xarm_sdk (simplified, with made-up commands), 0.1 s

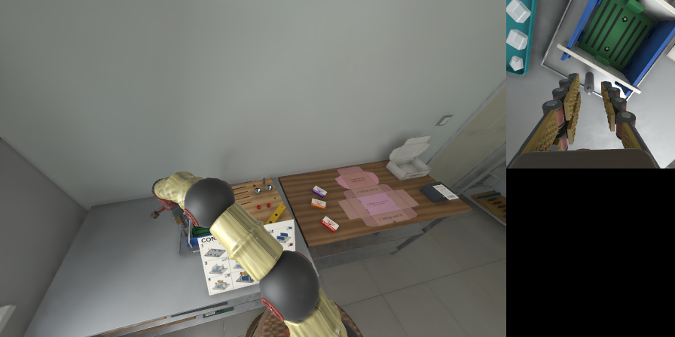R 551 502 1002, 1 0 -100, -77 -64 -1, 28. Base. Camera 59 191 1833, 72 -8 -69, -10 -99 1
arm.set_servo_cartesian([551.3, 501.6, 1001.8, -179.7, -0.4, -50.4])
arm.set_gripper_position(183)
base.move(0.0, 0.0, 0.0)

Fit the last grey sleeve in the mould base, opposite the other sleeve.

arm.set_servo_cartesian([581.1, 458.7, 1005.7, -179.7, -0.4, -52.4])
arm.set_gripper_position(217)
base.move(0.1, -0.1, 0.0)
